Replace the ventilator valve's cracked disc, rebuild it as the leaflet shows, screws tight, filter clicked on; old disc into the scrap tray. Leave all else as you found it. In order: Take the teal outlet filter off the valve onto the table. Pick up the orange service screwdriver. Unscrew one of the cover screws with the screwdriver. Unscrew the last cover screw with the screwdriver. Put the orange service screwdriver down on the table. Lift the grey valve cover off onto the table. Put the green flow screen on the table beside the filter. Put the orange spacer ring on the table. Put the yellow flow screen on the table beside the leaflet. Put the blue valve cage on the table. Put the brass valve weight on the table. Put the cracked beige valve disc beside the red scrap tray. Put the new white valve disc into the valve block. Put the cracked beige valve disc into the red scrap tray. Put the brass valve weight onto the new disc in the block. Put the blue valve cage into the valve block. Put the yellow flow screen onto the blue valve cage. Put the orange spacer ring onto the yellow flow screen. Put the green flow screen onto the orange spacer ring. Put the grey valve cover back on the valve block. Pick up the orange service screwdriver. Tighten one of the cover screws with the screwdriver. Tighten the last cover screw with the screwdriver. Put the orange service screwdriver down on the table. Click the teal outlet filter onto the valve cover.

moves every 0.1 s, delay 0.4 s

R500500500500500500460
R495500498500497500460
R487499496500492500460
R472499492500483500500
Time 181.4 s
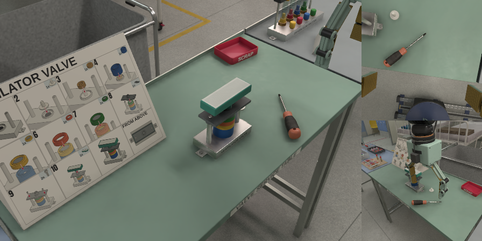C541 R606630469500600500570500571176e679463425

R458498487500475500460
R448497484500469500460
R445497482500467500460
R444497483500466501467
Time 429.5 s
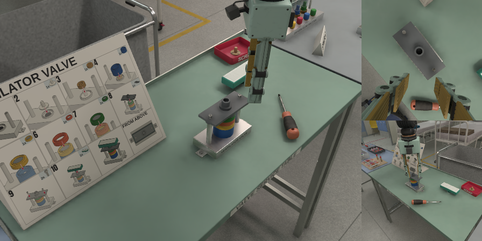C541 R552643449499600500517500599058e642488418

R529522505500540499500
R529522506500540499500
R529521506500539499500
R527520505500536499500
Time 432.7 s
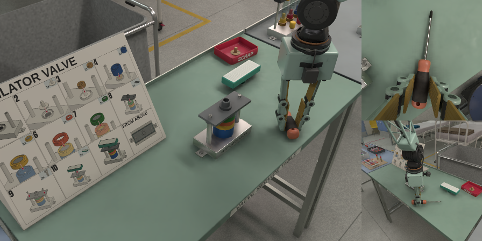C541 R580676455500600500600500500032e641493429

hold
R500492500
R499483499
R496469492497497500500
R491460485493493499500
R487454478489488498500
R484454473487486498500
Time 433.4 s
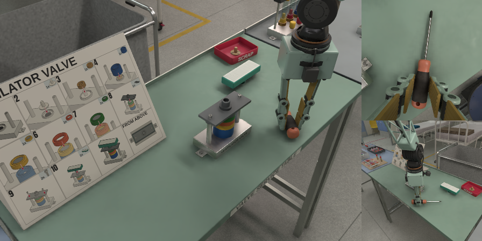C541 R580672454500600500600500500032e643491428

R483455471485486497500
R483455470485486497500
R483455471484485497500
R484455471484485496500
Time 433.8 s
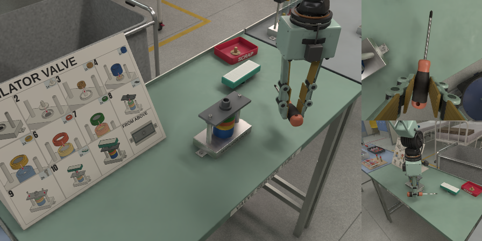C541 R575655446502599489599499514032e648485425

R484457472485486495500
R483461471485486494500
R482471469485485493500
R482484468485484492500
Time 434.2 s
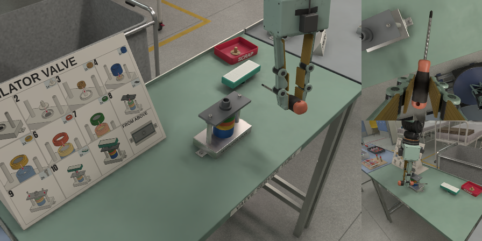C541 R569636434511595472594499534032e647485423

R485504473487486492500
R488521479489490494500
R491537483491492495500
R491547484492492495500
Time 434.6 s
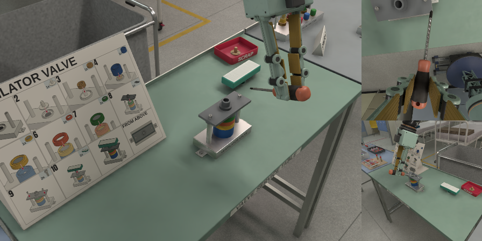C541 R562624422527587459584499553032e637494421

R491548484494493495500
R492541486495494496500
R495528490497496498500
R497518495498498500500
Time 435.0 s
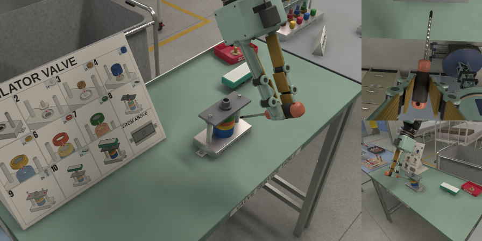C541 R558636414540579454576500565032e622513422

R499508498
R500502499500500501500
hold
R500499500
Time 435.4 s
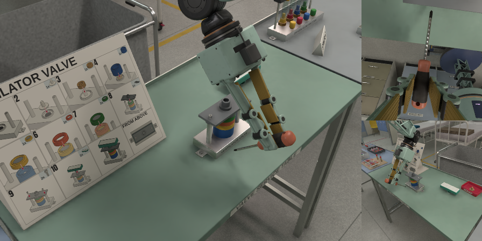C541 R555649410548574453571499570032e613528421

R499500501
R496500505
R492500509
R488497512502500502500
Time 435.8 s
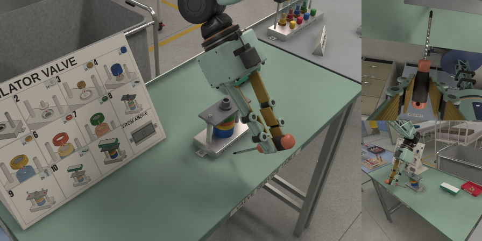C541 R555650410547574453571500570032e614527421

R488493512505500505500
R487487513509500510500
R486484514513500514500
R485482516516500515500
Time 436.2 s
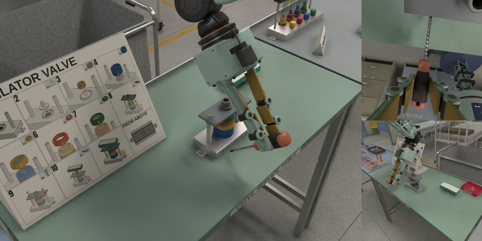C541 R552649413547575453571500570032e613530422

R484483516516500515500
R483486517516500515500
R483487517516500515500
R483488517516500515500
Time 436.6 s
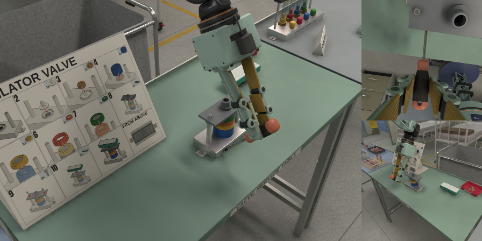C541 R547644418535587464571501570032e619517419

R483490517515500514500
R485492516514499513500
R487494513512500511500
R490496509509500508500
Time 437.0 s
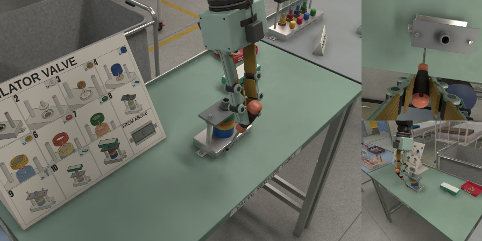C541 R540639425517597483571500570032e627503413

R494497506506500506500
R499493502504500504500
R502488498
R503486496
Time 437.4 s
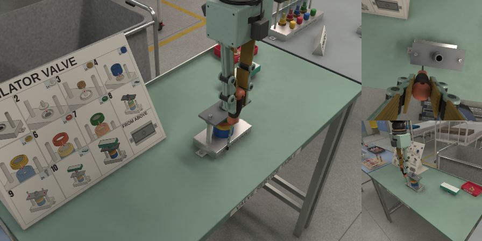C541 R535636430503600497571500570032e633495409

R503490496500500499500
R502494498
hold
hold
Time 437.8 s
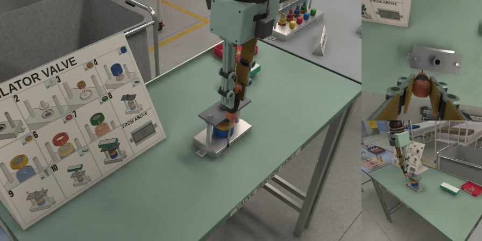C541 R535633430498600501571501570031e637491407

hold
hold
R500497500500494500500
R500495500500487500500
